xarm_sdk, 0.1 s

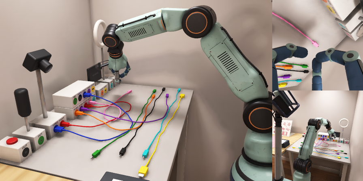R 580 -185 107, 11 -50 -86, 18 -84 52, 12, tips 0 -28 133, 6 2 133, -6 2 134. Base. Camera 149 843 446, 30 -89 -35, -95 -32 -2
arm.set_servo_cartesian([580.2, -185.0, 107.2, 148.9, 0.0, 12.2])
arm.set_gripper_position(69)
arm.move_thumb(0.0, -28.3, 132.9)
arm.move_index(6.0, 1.8, 133.3)
arm.move_middle(-6.5, 2.0, 133.8)
base.move(0.0, 0.0, 0.0)

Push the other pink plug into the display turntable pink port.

arm.set_servo_cartesian([576.3, -211.6, 89.3, 147.9, 0.3, 3.2])
arm.set_gripper_position(107)
arm.move_thumb(0.0, -11.3, 122.9)
arm.move_index(-18.0, -11.2, 105.3)
arm.move_middle(18.5, -11.0, 104.8)
